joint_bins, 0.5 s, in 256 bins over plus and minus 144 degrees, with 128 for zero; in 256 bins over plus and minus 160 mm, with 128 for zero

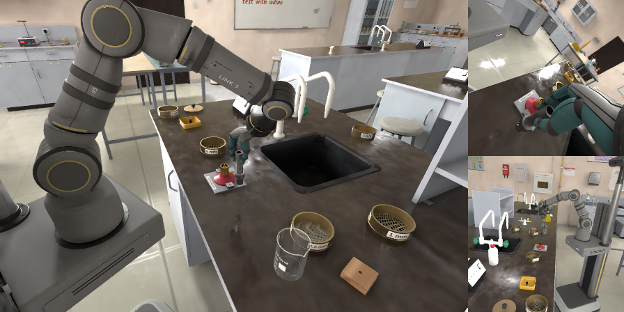R joints 24 23 -18 99 40 81 -131, 396 -155 150, 0 0 -100, 26 97 0, 12, tips 13 27 104, 20 52 105, 5 52 105. Torso joints 570. Camera -61 -490 503, 68 52 -52, 62 -78 2

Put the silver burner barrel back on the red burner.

122 131 133 121 124 132 126 0 128 128 128 128 128 128 128 128 128 128
